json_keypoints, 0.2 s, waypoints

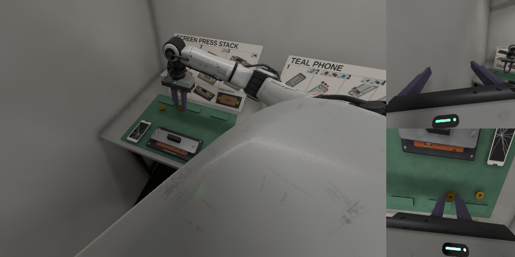R 520 -330 54, 1 -1 -100, 91 41 0, 29. L 361 385 427, 91 -41 -11, -41 -91 0, 128. Base. Head -42 52. Camera 125 -50 506, 45 -41 -79, -68 -74 0
{"right": {"points": [519.6, -328.8, 173.6, 498.3, -339.5, 53.5, 542.6, -319.7, 53.7]}, "left": {"points": [252.4, 433.5, 440.1, 330.8, 317.1, 426.4, 391.5, 452.1, 426.8]}, "base": [0.0, 0.0, 0.000], "head": [-0.741, 0.914]}

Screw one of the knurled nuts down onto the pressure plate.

{"right": {"points": [462.1, -300.9, 203.4, 458.6, -310.5, 83.4, 466.6, -292.0, 83.4]}, "left": {"points": [252.1, 433.4, 440.1, 330.5, 317.0, 426.5, 391.3, 452.0, 426.8]}, "base": [-0.1, 0.1, 0.000], "head": [-0.725, 0.911]}
